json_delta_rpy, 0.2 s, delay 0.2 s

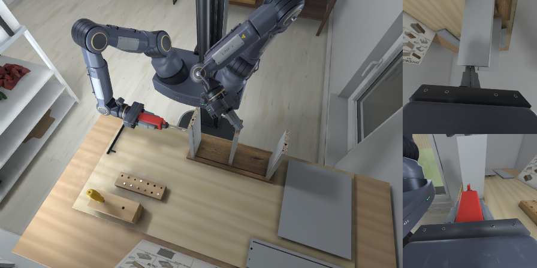R 385 -97 133, -1 99 -17, 100 1 2, 42. L 402 261 293, 43 74 -52, -87 49 -3, 0. Base. Camera 856 282 988, -48 -17 -86, -31 95 -2

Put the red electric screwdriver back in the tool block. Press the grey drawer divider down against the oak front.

{"right": {"grip": 0.29}, "left": {"position": {"x": 0.1, "y": 0.6, "z": 0.0}, "grip": 0.05}}
